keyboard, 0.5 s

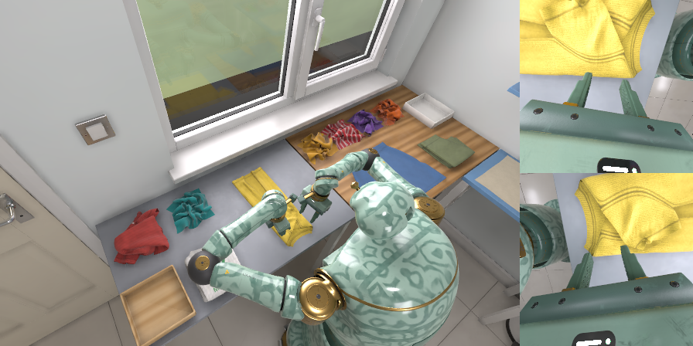R 238 978 550, -16 98 -15, -68 0 73, 47. L 122 982 498, 18 98 10, 48 0 -88, 47. Base. Camera 1049, 4 79 61, 100 -5 0

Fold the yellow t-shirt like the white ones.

R> d4 f6 s4 e6 L> d28 f7 s15 q7 x3
